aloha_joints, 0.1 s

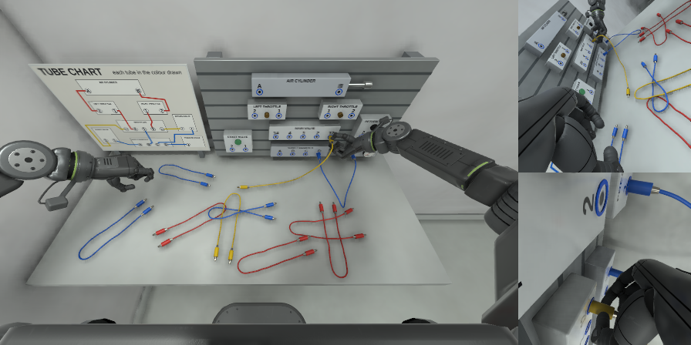R joints 68 53 -85 69 134 -42 108, 641 -244 150, 53 85 0, -1 0 -100, 2, tips 13 29 90, 15 48 92, 6 38 52, -9 36 47, -19 35 43. L joints 116 92 -125 119 112 -44 -49, 419 306 195, 16 -7 -98, -47 87 -14, 14, tips 14 -21 91, 14 -58 91, 5 -36 63, -8 -34 56, -18 -33 50. Torso joints 710. Base. Head 0 52. Camera 126 0 614, 62 0 -78, 0 -100 0
[2.024, 1.610, -2.190, 2.085, 1.961, -0.763, -0.863, 0.17, 0.014, -0.021, 0.091, 0.014, -0.058, 0.091, 0.005, -0.036, 0.063, -0.008, -0.034, 0.056, -0.018, -0.033, 0.050, 1.188, 0.927, -1.486, 1.207, 2.346, -0.737, 1.890, 0.02, 0.013, 0.029, 0.090, 0.015, 0.048, 0.092, 0.006, 0.038, 0.052, -0.009, 0.036, 0.047, -0.019, 0.035, 0.043, 0.710, 0.000, 0.000, 0.000, -0.001, 0.900]

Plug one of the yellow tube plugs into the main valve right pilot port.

[2.024, 1.611, -2.190, 2.085, 1.961, -0.763, -0.864, 0.18, 0.014, -0.020, 0.091, 0.014, -0.058, 0.091, 0.005, -0.036, 0.063, -0.008, -0.034, 0.055, -0.018, -0.033, 0.050, 1.188, 0.940, -1.486, 1.230, 2.340, -0.725, 1.896, 0.00, 0.017, 0.042, 0.083, 0.019, 0.033, 0.082, 0.006, 0.038, 0.052, -0.009, 0.036, 0.047, -0.018, 0.035, 0.043, 0.710, 0.000, 0.000, 0.000, -0.002, 0.897]
